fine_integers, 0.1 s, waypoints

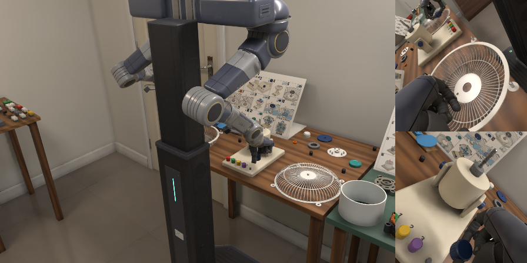R 181 -105 71, 7 2 -100, 97 24 7, 12, tips 18 28 107, 18 64 107, 7 45 62, -10 42 56, -22 42 51. L 215 418 93, 0 0 -100, -1 100 0, 14, tips 17 -26 106, 17 -67 108, 6 -44 74, -10 -40 66, -22 -39 60. Base. Camera -843 -822 811, 63 64 -44, 69 -72 -6
18146,-10519,7085,19001,24409,898,1229,1750,2762,10679,1758,6447,10737,662,4536,6245,-997,4220,5586,-2196,4215,5084,21530,41808,9336,-203,31372,-6,1414,1733,-2629,10640,1720,-6733,10782,606,-4354,7433,-997,-4000,6638,-2162,-3887,5998,0,0,0

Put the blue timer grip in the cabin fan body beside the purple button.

16617,-8937,6285,19636,23912,899,0,1821,3580,10304,1981,5571,10403,664,4455,6299,-1009,4241,5574,-2145,4172,5110,21577,41694,9379,-204,31384,3,1407,1731,-2653,10680,1710,-6731,10784,602,-4359,7498,-1000,-4002,6663,-2144,-3888,6004,58,-16,-5
